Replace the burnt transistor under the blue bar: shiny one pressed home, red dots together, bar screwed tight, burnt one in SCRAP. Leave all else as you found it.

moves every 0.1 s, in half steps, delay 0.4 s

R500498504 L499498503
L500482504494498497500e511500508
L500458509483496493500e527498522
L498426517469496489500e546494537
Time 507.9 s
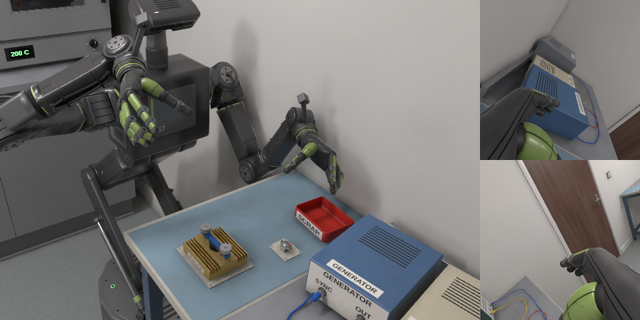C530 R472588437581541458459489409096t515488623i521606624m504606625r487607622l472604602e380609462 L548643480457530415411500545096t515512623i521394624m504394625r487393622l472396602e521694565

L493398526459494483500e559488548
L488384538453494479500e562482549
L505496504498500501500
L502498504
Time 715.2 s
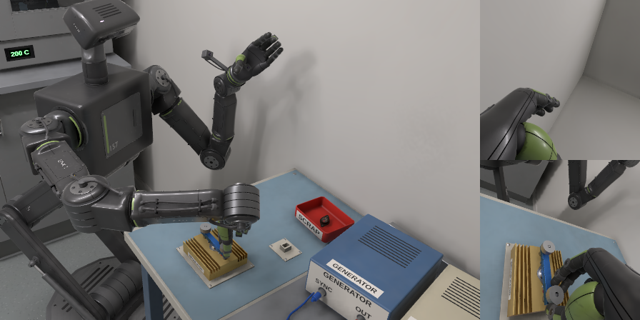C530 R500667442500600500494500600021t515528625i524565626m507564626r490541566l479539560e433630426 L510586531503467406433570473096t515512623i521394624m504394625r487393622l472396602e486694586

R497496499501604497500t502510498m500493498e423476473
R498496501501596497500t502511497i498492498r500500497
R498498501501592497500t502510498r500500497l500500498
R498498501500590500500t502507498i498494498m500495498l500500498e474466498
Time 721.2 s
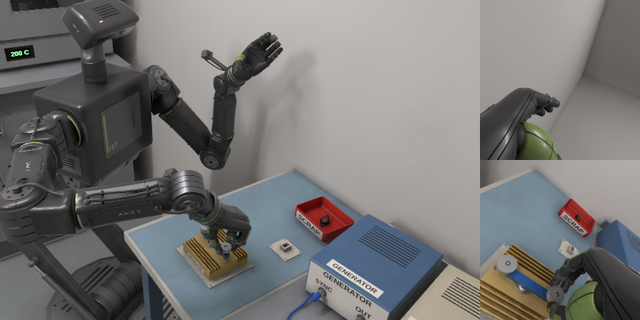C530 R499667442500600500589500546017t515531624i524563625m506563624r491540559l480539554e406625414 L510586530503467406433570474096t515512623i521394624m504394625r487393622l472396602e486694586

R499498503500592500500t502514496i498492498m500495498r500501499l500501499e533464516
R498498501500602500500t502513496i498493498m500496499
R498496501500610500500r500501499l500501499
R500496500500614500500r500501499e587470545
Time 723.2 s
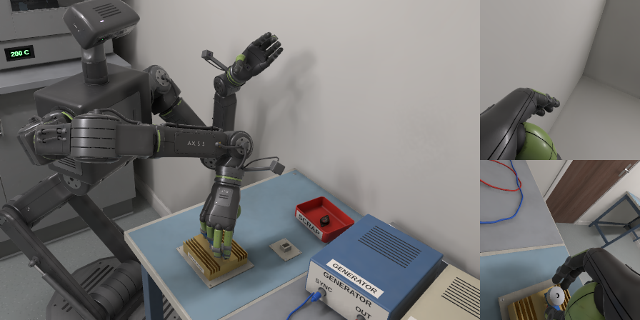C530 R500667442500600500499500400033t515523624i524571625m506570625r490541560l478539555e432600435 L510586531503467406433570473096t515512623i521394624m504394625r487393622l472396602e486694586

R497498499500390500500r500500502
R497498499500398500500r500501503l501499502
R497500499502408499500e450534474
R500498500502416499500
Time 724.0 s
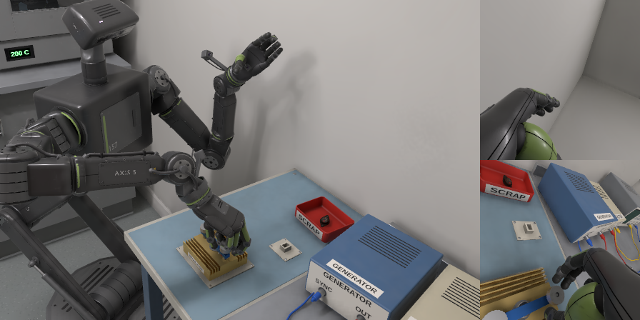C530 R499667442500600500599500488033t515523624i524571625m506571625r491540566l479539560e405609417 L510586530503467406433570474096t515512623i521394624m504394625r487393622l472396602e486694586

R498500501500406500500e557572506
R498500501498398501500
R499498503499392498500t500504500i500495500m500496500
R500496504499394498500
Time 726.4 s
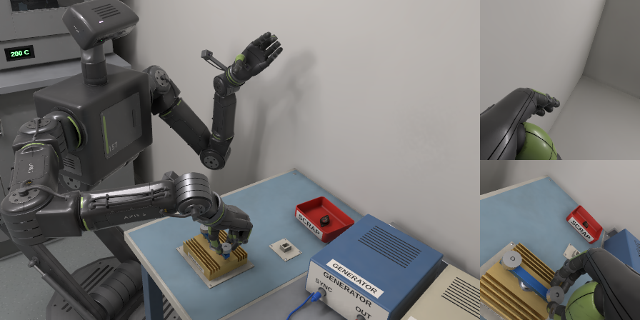C530 R499667442499600500579501562017t515530624i524563626m506563625r490540558l479541553e411629415 L510586530503467406433570474096t515512623i521394624m504394625r487393622l472396602e486694586

R498498501500590500500i498494498
R498498501500594500500t501508498
R500498500500604500500r499501500e564468528
R500498500500612500500
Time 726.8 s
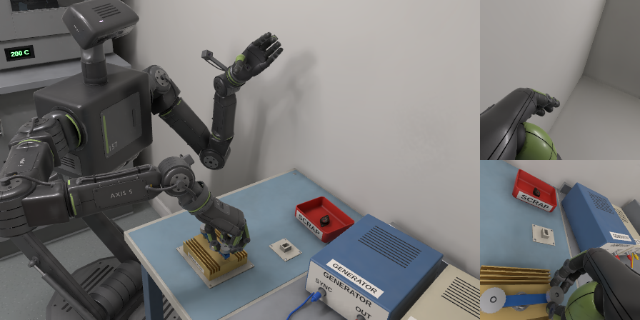C530 R499667442500600500600500493018t515530624i525563626m506563625r490542556l478542551e404621414 L510586530503467406433570474096t515512623i521394624m504394625r487393622l472396602e486694586

R500498500500614500500t501506498i499495498m500498499
R498498501500614500500t501508498e592482556
R498498501500614500500t502511497i499495498m500497499e587476563
R499498503500612500500t502516496i499493498m500495498e576460573
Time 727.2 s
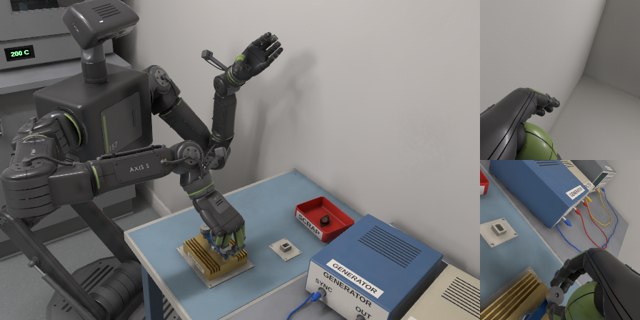C530 R499667442500600500576500435019t515529624i524563626m506563625r490543556l478542551e412616417 L510586530503467406433570473096t515512623i521394624m504394625r487393622l472396602e486694586

R497498504500602500500t503522493i499489497m500491497e565452577
R498496501498586501500t502513496i499493498m500495498e551462568
R498496501500558500500t500501500i499498500m500499500
R497496499500528500500t500497500i499502500m500502500
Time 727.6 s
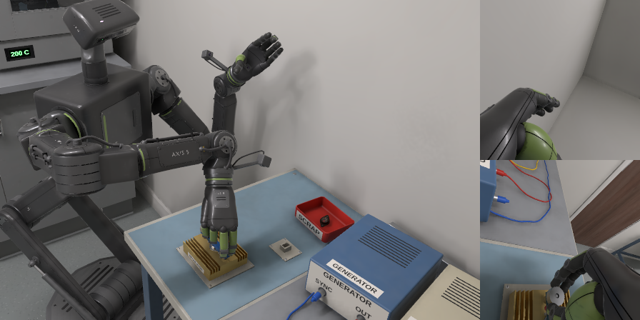C530 R500667442500600501492501400018t514529624i523562625m506563625r489543556l478542551e434609432 L510586530503467406433570473096t515512623i521394624m504394625r487393622l472396602e486694586

R497498499500500500500t500495500i499504499m500503499
R498498501500470500500t501494500i500507500m500506500r500499501l500499501
R498498501500436500500t501495500i500507500r500500503e465480475
R498498501500412500500t501497500i500504500r500498506l501498505
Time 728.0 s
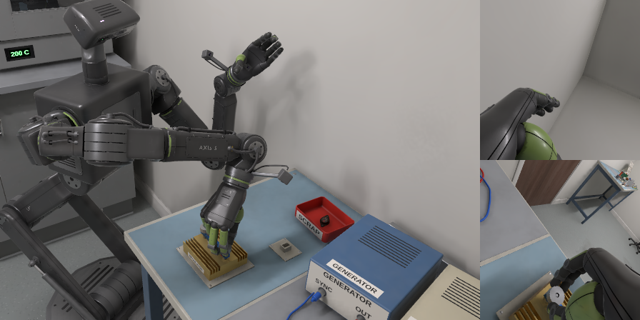C530 R500667442500600500450500414019t514529624i524563626m506564625r489543556l478542551e441604441 L511586531503467406433570473096t515512623i521394624m504394625r487393622l472396602e486694586

R497498499502396499500m500502500r500499504l501499503
R497498499502390499500r501497504l501499506e419496440
R497496499499388498500r501498504
R498498501500386500500l500499504
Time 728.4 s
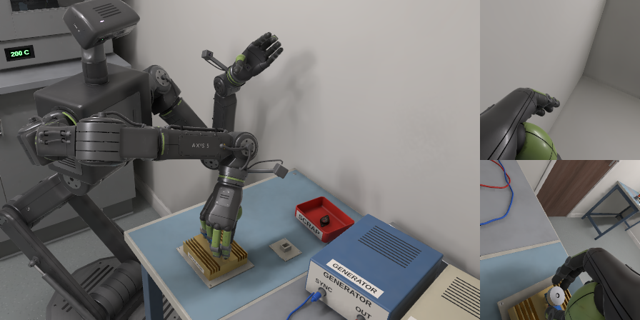C530 R500667443499600500487499401032t515523624i523570625m507570625r490542559l478541553e435601436 L510586531503467406433570473096t515512623i521394624m504394625r487393622l472396602e486694586

R498498501500386500500r500500502l500500502e413530446
R497500499502392499500r499501501
R497498499502404499500r499501501
R499498498502412499500
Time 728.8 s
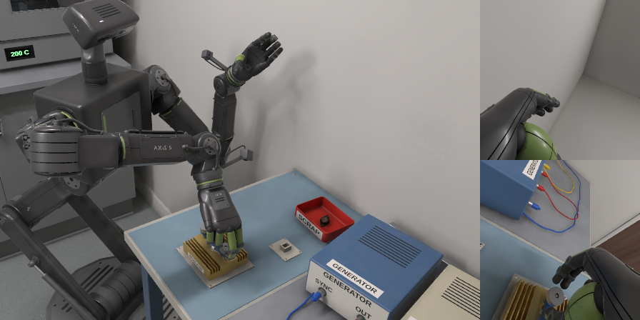C530 R499667442500600500556500417033t515522624i523570625m507571625r491539564l479540558e422601427 L510586531503467406433570474096t515512623i521394624m504394625r487393622l472396602e486694586

R500498500499418498500r500500501e477530485
R500498500499422498500
R500498500500422500500e505552488
R500498500500416500500e524574490
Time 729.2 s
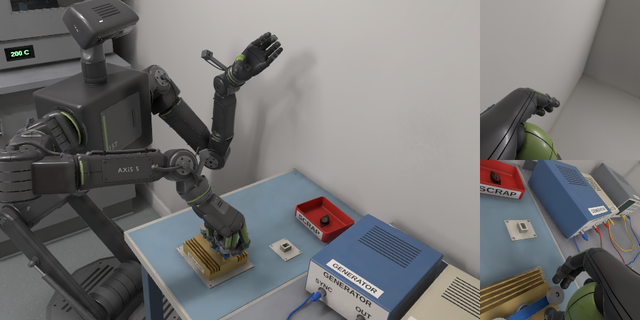C530 R499667442499600500599501487033t515522624i523570625m507571625r490540566l478540559e404611416 L510586530503467406433570474096t515512623i521394624m504394625r487393622l472396602e486694586

R499500498500410500500e542578498
R497500499500404500500
R499500503500394500500
R500496504499392498500t500504500i500497500m500496500
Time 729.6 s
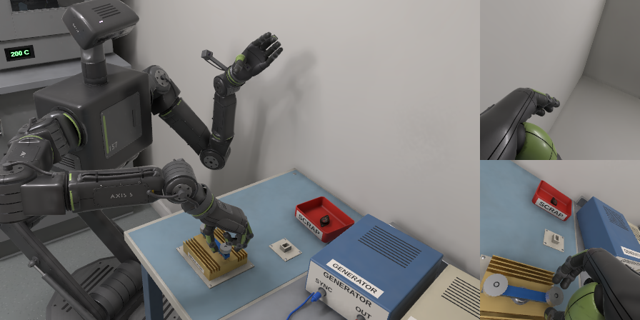C530 R500667442500600500593501537033t515522624i523570625m507571625r490540566l478540559e404617415 L510586530503467406433570474096t515512623i521394624m504394625r487393622l472396602e486694586

R500496504499396498500
R499496503498412501500i500497500m500496500
R497498504498440501500t500503500i500497500m500496500
R498498501498470501500t500503500i500497500m500496500
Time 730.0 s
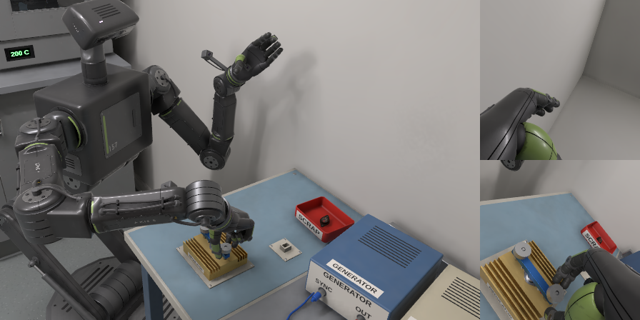C530 R500667442500600500544500590033t515522624i523570625m507571625r490540566l478540559e416629416 L510586530503467406433570474096t515512623i521394624m504394625r487393622l472396602e486694586

R497496499497500499500i500497500
R497496499497530499500t500503500i500497500m500500501
R497498499498564501500t500502500i500499500m500499500e439500462
R497500499500588500500t501512496i499495498m499493497r500501498l501500498
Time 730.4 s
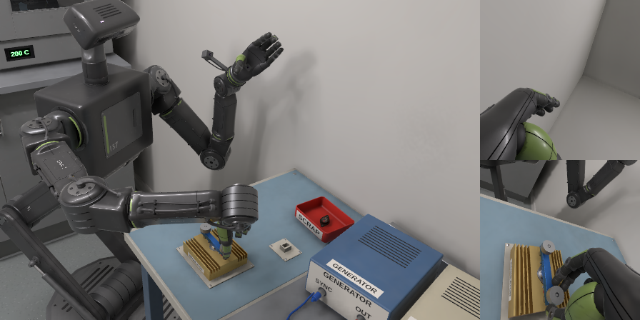C530 R500667442500600501491499600024t515527624i523566625m507565625r490540566l478540559e432630426 L510586531503467406433570473096t515512623i521394624m504394625r487393622l472396602e486694586

R497498499499604498500t503522493i499490497m499488495r500500497
R500498500499608498500t503525491i498488496m499486494l501500497e408490462
R500498500501602497500i498487496m500486494r500500497e426470475
R499498503501596497500t502522492r500500497l500500498
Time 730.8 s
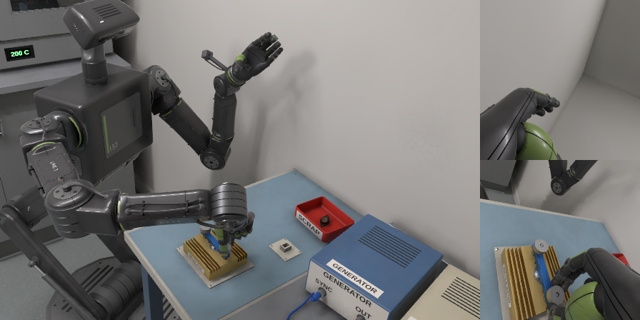C530 R500667442499600499521501598021t515529624i524565625m507565626r490540566l478540559e427630422 L510586531503467406433570474096t515512623i521394624m504394625r487393622l472396602e486694586

R499498503501590497500l500500498
R501498502502586499500t501523491m499487495r500500497l500500498
R500498500502584499500t501522492m499488495l500501498e496466505
R499496503500588500500t501521493i498489497m499489496r500501497l500501498
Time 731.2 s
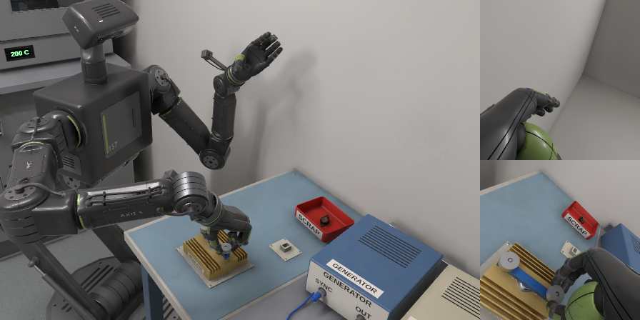C530 R499667442500600499582501557017t516531624i524564625m506563625r490540563l479540556e409627414 L510586530503467406433570474096t515512623i521394624m504394625r487393622l472396602e486694586

R499496503500590500500t501520493i499490497m500490496l500501498e528462515
R501498502500596500500t501519494m500490496r500501498l500501498
R500498500500606500500t501517494i499492497m500491496r500501498l500501498
R500498500500614500500t501515495i498493498m499492497e586470543
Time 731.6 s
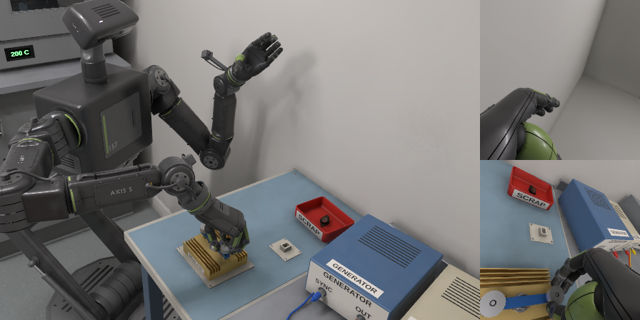C530 R499667442500600500600500497017t516531624i524564625m506562625r490540559l478540554e403621414 L510586530503467406433570474096t515512623i521394624m504394625r487393622l472396602e486694586

R501498502500614500500t501514496i498495499m499493497r500501499
R500496500498610501500r499502499
R498498501498602501500r500501500e578490554
R498498501500580500500t501508498i500497499m500497499e557480549
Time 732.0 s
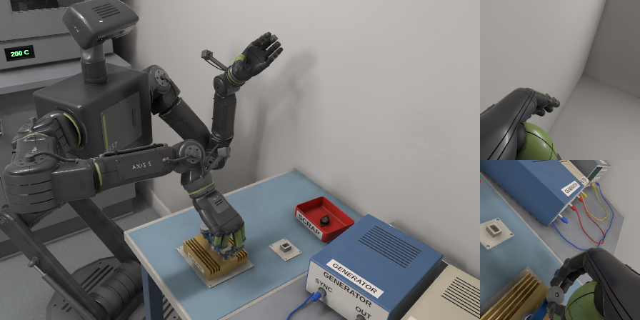C530 R499667442500600501564500423018t515530624i524563625m506562625r490541557l478542551e417612420 L510586530503467406433570473096t515512623i521394624m504394625r487393622l472396602e486694586

R498498501501552502500t501500500i501500500m500501500r500499500e536474540
R498498501501528502500t501498500i500503500m500502500r500499500
Rt501496500i500505500m500504500
Rt501494500i500507500m500507500r500499502l500499502
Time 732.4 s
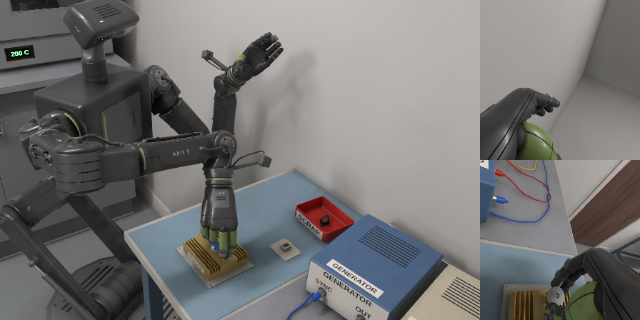C530 R500667442501600499498499400018t514529624i523563625m506563625r490542556l478542551e433609431 L511586531503467406433570473096t515512623i521394624m504394625r487393622l472396602e486694586

Ri500505500r500499504l500499503
Rt500497500l501498506
R496498502500494500500r500499506
R496498502500482500500l500500503
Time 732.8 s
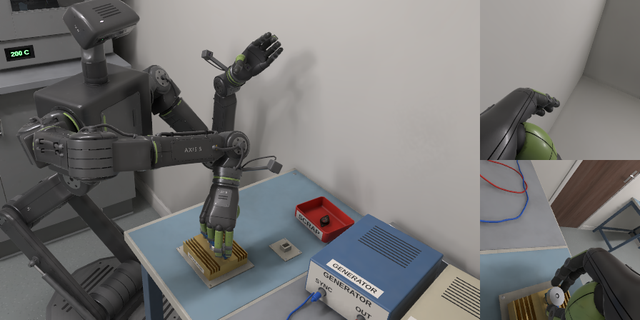C530 R500667442500600499486499401027t515525624i524568625m506567625r490541557l478542551e435607434 L510586531503467406433570473096t515512623i521394624m504394625r487393622l472396602e486694586

R496496502500458500500t500501500r500500504l500500502e472492481
R498496501502428499500r500500502l500500502
R497498499502406499500r500500502l501499502e429500451
R497498499500394500500
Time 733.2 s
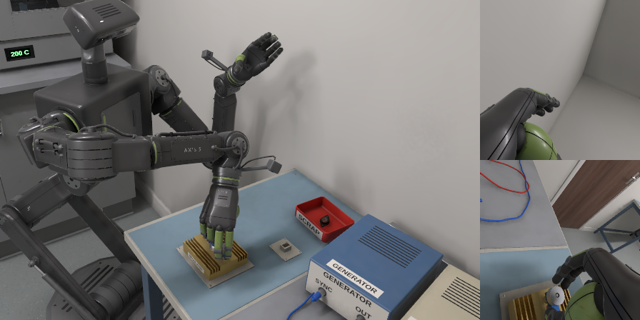C530 R499667443500600500489500401033t515522624i524570625m506571626r490540562l479540557e435607433 L510586531503467406433570473096t515512623i521394624m504394625r487393622l472396602e486694586

R497498499500388500500
R497500499500388500500e413528453
R498498501501394497500
R498498501501404497500
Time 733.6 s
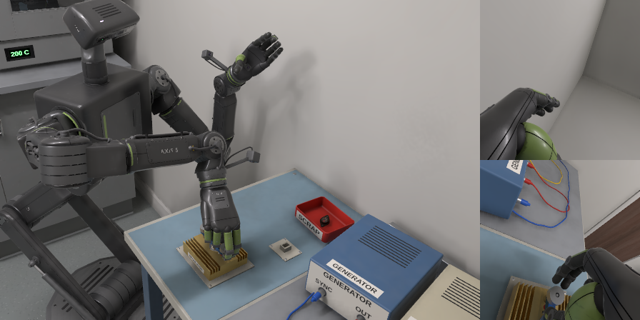C530 R499667443500600500552500415032t515523624i524570625m506571626r490540566l479539559e421607424 L510586531503467406433570474096t515512623i521394624m504394625r487393622l472396602e486694586

R500498500500412500500
R500498500500416500500
R500498500502418499500
R500498500500418500500e512550494
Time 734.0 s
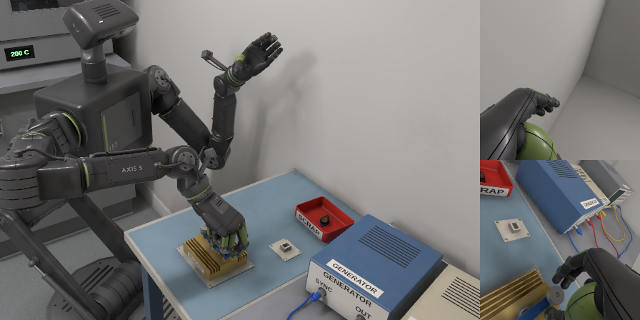C530 R499667443500600500597500477032t515523624i524570625m506571626r490540566l479539559e405614416 L510586530503467406433570474096t515512623i521394624m504394625r487393622l472396602e486694586

R500498500500412500500e536564499
R498500501500406500500e554568508
R498500501500398500500
R499498503499392498500t500503500i500498500m501496499
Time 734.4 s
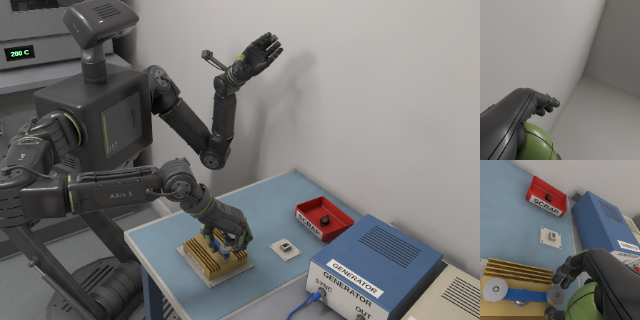C530 R499667442500600500593500537032t515523624i524570625m506571626r490540566l479539559e404622414 L510586530503467406433570474096t515512623i521394624m504394625r487393622l472396602e486694586

R500496504499394498500t500504500i500496500m501495499
R499498503498400501500t500504500m500495500
R499496503498424501500t500504500i500496500m500496500
R499496503497454499500t500503500i500496500m500496500
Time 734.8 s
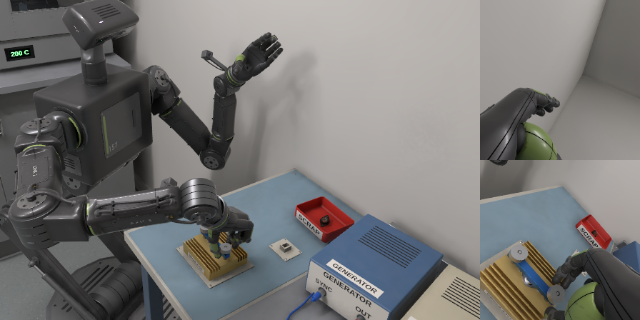C530 R499667442500600500545500590032t515524624i524570625m506571625r490540566l479539559e418632417 L510586530503467406433570474096t515512623i521394624m504394625r487393622l472396602e486694585

R497496499497488499500t500503500m500497500
R497498499498516501500t500504499i500499500
R497498499498548501500t501515495i499495498m499494497r500501498l500500498
R498498501498576501500t503524491i498490496m499489494r500500497e428504456
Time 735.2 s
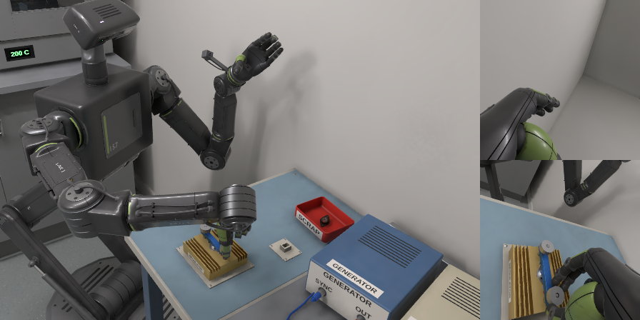C530 R500667443500600501493499600023t515528624i524566625m506565625r490540566l479539559e432632425 L511586530503467406433570473096t515512623i521394624m504394625r487393622l472396602e486694585

R498498501499598498500t503525491i498489496m499488494l501500497
R498496501501608497500t503524491i498487496m500487495r500500497
R498496501501606497500r500500497l501501497e413488466
R498496501502600499500
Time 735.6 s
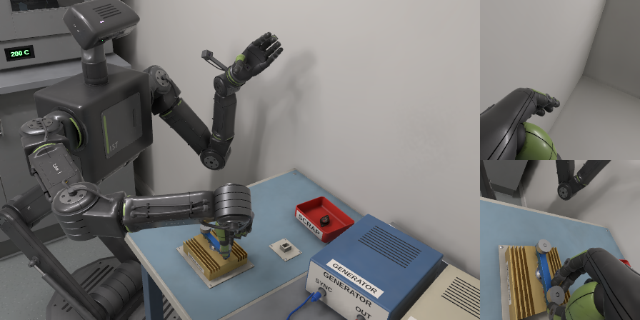C530 R500667442499600499521501598018t515531623i524564625m506563624r490540564l479539558e425632421 L510586530503467406433570474096t515512623i521394624m504394625r487393622l472396602e486694586

R499496503500596500500r500500497l500500498
R499498503500592500500t503522492i498488496m499488495l500500498
R498498501499592498500t502521493i498489497r500501497l500500498
R498498501500592500500t502519494i499490497m500490496l500501498
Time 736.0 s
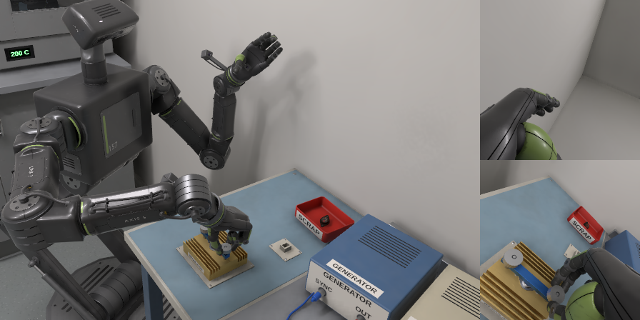C530 R499667442500600500578500563017t515531623i524564625m506563625r491540561l479540555e411632415 L510586530503467406433570474096t515512623i521394624m504394625r487393622l472396602e486694586

R500496500500594500500t502518494
R501498502500600500500t502516495i499490497m500491496r499501499l500501499
R499498503500608500500t502515495i498492497r499501499
R498496501500612500500t501514496i498493498m500492497l500501499e582478536
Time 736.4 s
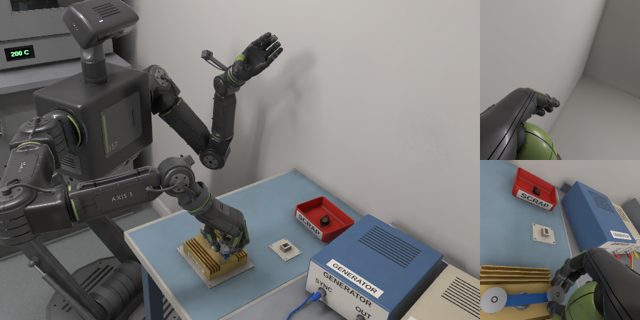C530 R499667443500600500600500500017t515531624i523564625m505563625r491540558l479540553e404627413 L510586530503467406433570474096t515512623i521394624m504394625r487393622l472396602e486694586

R500498500500614500500m500493497r500501499
R498498501500610500500e587470554
R499498503498602501500t502517495m500492497r500502499e573450559
R498496501498582501500t501509498i499496499m500496499r500501500e555446555
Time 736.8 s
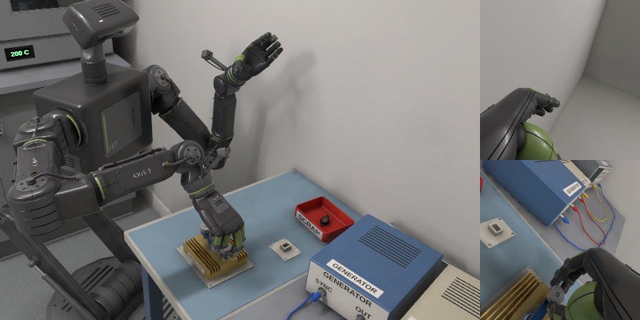C530 R499667443500600500573501431017t515531624i524563625m506563625r490541557l479541552e414624416 L510586530503467406433570474096t515512623i521394624m504394625r487393622l472396602e486694586

R496496502500554500500t501500500i500499500m500499500r500499500e534460539
Rt500497500i500502500m500502500e513472520
R498498501500494500500t500496500i500504500m500504500e497474508
R498498501500462500500t500494500i500506500m500506500r500499502l500499501e477478490
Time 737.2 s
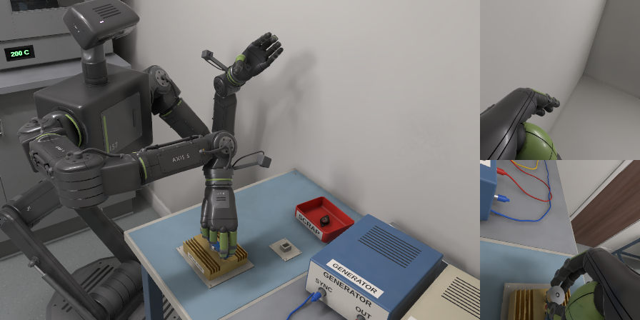C530 R500667443500600500498500400018t515530624i524563625m506563625r490543556l478542551e433614429 L510586531503467406433570473096t515512623i521394624m504394625r487393622l472396602e486694585

R497496499500430500500i500506500m500506500r500499504l501497503
R497498499500408500500i500503500l500498505
R497498499502396499500r500500506l500499503
R498498501502390499500r500500505l500500502
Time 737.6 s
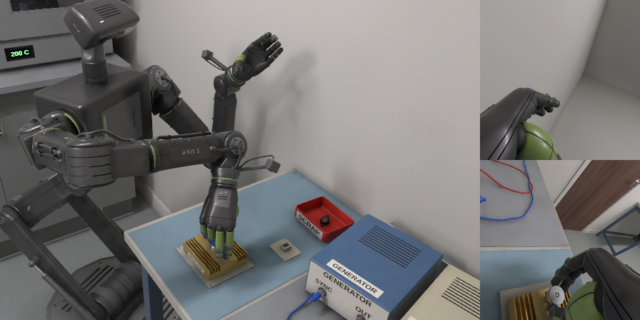C530 R499667443500600500494500400024t515527624i524566625m506566625r490541556l478542551e434609432 L510586531503467406433570473096t515512623i521394624m504394625r487393622l472396602e486694586

R498498501500388500500l500501503
R498498501499392498500r500500502e425530464
R500498500501402497500r500500502l500500503
R500498500502410499500
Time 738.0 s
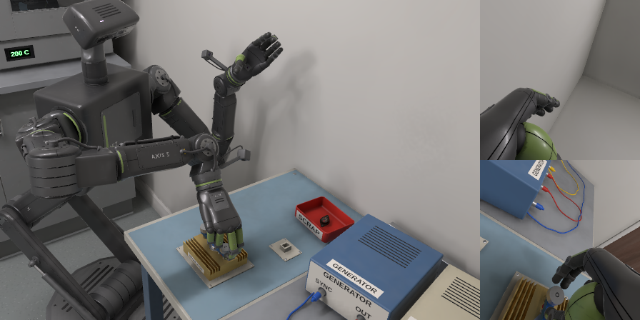C530 R499667443499600500559501419033t515523624i524570625m506571625r490540562l478539555e421610423 L510586531503467406433570474096t515512623i521394624m504394625r487393622l472396602e486694586

R500498500502414499500
R500498500502416499500
R500498500500416500500l501500501
R500498500499410498500e532554501
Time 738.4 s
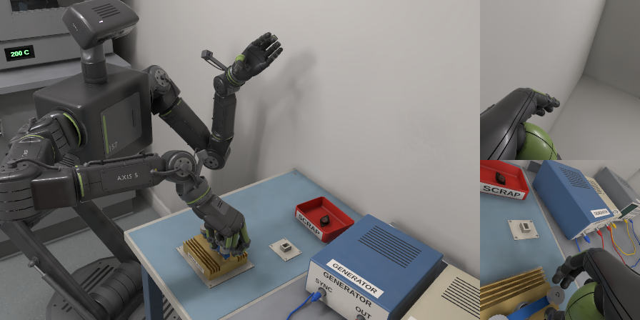C530 R499667443499600499599500483033t515523624i524570625m506571625r490540565l478540558e406616415 L510586530503467406433570474096t515512623i521394624m504394625r487393622l472396602e486694586

R498498501499406498500e551572507
R498500501500400500500
R499498503498392501500t500503500i500497500m500497500
R499498503500392500500t500505500i500496500m500495500
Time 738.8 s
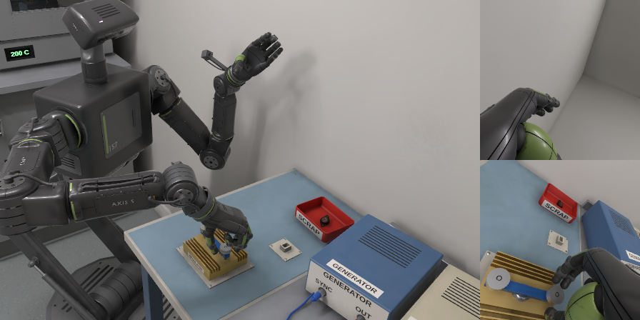C530 R500667442500600500586500552033t515523624i524570625m506571625r490540566l479539560e407626414 L510586530503467406433570474096t515512623i521394624m504394625r487393622l472396602e486694586

R499498503500400500500i500496500m500495500
R499496503497426499500t500504500i500496500m500495500
R499494503497454499500t500504500i500496500m500496500
R498496501498478501500t500501500i499500500m500499500
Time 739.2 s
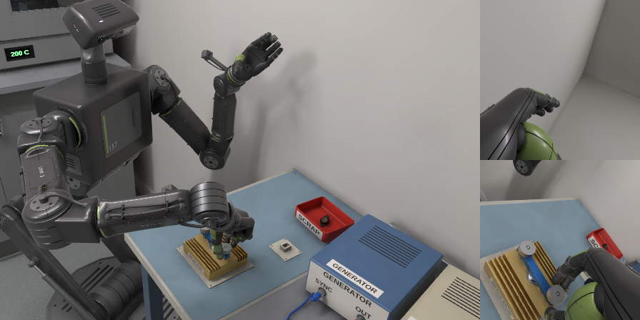C530 R500667442500600501526499596029t515525624i524568625m506569625r490540566l479539560e424633420 L510586530503467406433570474096t515512623i521394624m504394625r487393622l472396602e486694586

R498498501498492501500t501510497i499496499m500496498r500500499l500500499
Rt502521493i499491497m499491496r500500497l500500497
Rt503527490i499487496m499488495
Rr500500497
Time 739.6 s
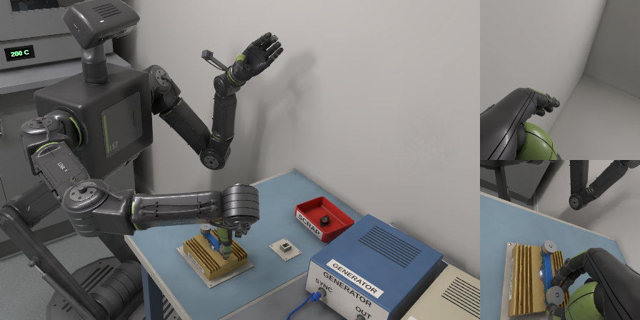C530 R500667442500600501488499599022t515528625i524565625m506564625r490540566l479539560e434632427 L510586531503467406433570473096t515512623i521394624m504394625r487393622l472396602e486694586

R498496501500510500500t502525491i498487496m500488495r500500497l501500498
R498496501500524500500l501501498
R498496501499548498500t502524491i498488496r500500497l501501498e454500468
R498498501499576498500t502521493i498490497m500490496r500500497l500500498
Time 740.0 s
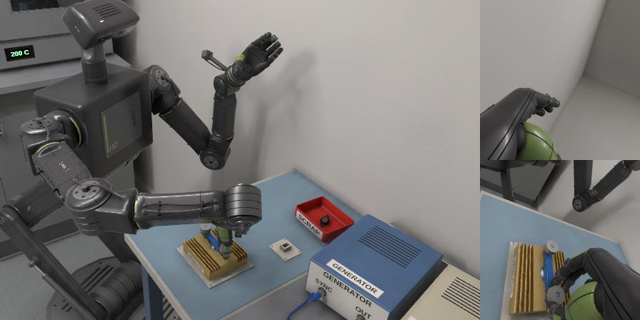C530 R500667442500600500487500599017t516531624i524563625m505563624r490540563l479539557e435632427 L510586530503467406433570474096t515512623i521394624m504394625r487393622l472396602e486694586

R498498501500598500500t502519494i498491497m500491497l500500498
R497498499500608500500t502517495i498492498m500492497r499501497l500500498
R498498501499606498500t502515495i498493498m500492497l500501498e415486467
R498498501499600498500t502514496i498493498m500493497
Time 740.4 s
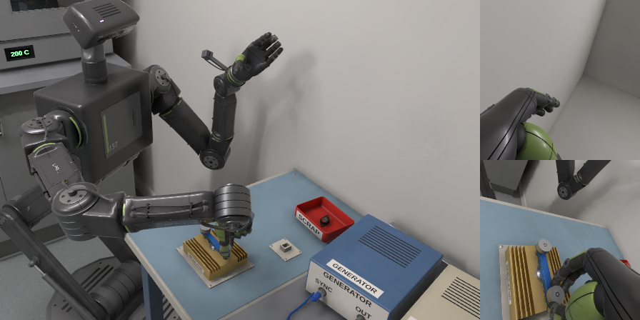C530 R500667442500600499513501599017t515531624i524563625m506563625r491540560l479540555e429632423 L510586530503467406433570474096t515512623i521394624m504394625r487393622l472396602e486694586

R498498501502596499500t502512496i498494498r500501499l500501499
R498498501502592499500l500501499
R498498501500592500500t503514496i499493498r500501499
R498498501500594500500t503517495i499491497m499491497r500501499
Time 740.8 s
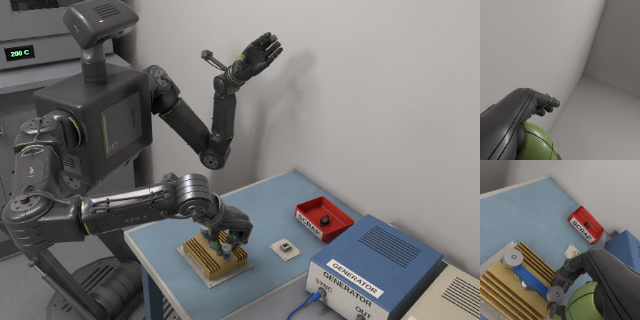C530 R499667442500600499583501556018t514531624i524563625m507564625r490541557l479541552e408631414 L510586530503467406433570474096t515512623i521394624m504394625r487393622l472396602e486694586

R498498501500594500500t503520494i499490497m499490496
R498498501500598500500r500501499
R500498500500608500500t502519494
R500498500500614500500t502518494
